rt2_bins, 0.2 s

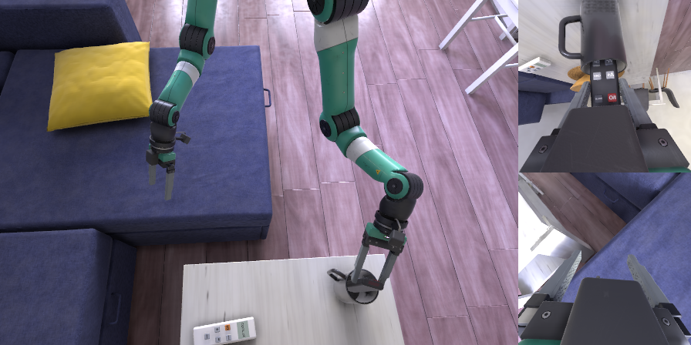R 498 83 54, 53 30 -79, 9 -95 -30, 80. L 262 661 166, 66 42 -62, -54 84 0, 49. Base. Camera 499 507 904, -29 -28 -92, -74 67 3

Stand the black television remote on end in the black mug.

0 128 128 128 128 128 128 0 128 128 128 128 128 128 47 128 128 128
